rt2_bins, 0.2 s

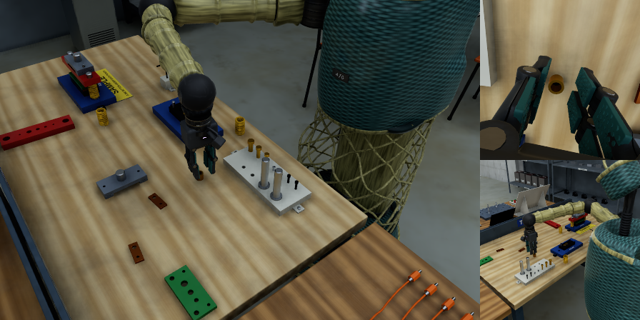R 699 -49 882, 0 0 -100, 97 -23 0, 32. Base. Camera 1162 623 1632, -50 -56 -67, -75 66 1

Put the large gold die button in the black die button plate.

0 127 125 118 128 128 128 182 128 128 128
